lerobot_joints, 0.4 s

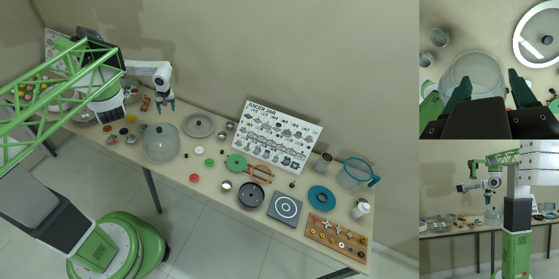R joints -54 79 89 130 -82 -98 -122, 633 -51 1032, 1 0 -100, 73 -68 0, 66. Torso joints 485. Base. Camera -126 -640 1977, 57 24 -79, 43 -90 4
{"j1.pos": -53.6, "j2.pos": 79.2, "j3.pos": 88.9, "j4.pos": 129.9, "j5.pos": -81.9, "j6.pos": -97.9, "j7.pos": -122.4, "grip.pos": 70, "t1.pos": 484.8, "forward.pos": 0.0, "left.pos": 0.0, "turn_left.pos": 0.0}

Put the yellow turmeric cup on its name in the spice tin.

{"j1.pos": -33.8, "j2.pos": 79.2, "j3.pos": 87.5, "j4.pos": 129.6, "j5.pos": -83.0, "j6.pos": -98.8, "j7.pos": -139.1, "grip.pos": 70, "t1.pos": 484.6, "forward.pos": 0.3, "left.pos": 0.1, "turn_left.pos": 0.0}
